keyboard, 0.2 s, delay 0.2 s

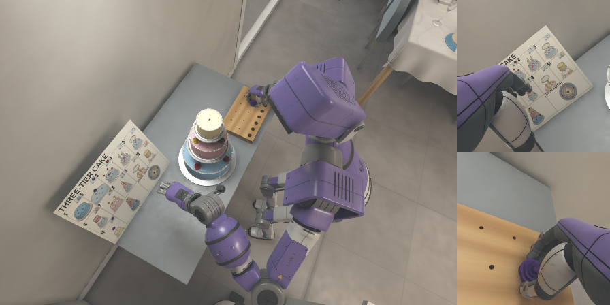R 226 1130 846, 0 100 0, -69 0 73, 34, tips 15 21 125, 24 70 125, 7 71 126, -10 40 66. L -101 928 267, -15 98 9, 83 18 -53, 96, tips 15 18 120, 21 -109 123, 4 -111 123, -13 -112 119. Base. Camera 1901, 8 90 43, 100 -8 0

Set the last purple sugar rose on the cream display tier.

R> a12 r32 s2 q2 x17 thumb 1 3 0 index 0 -1 0 ring 0 1 -1
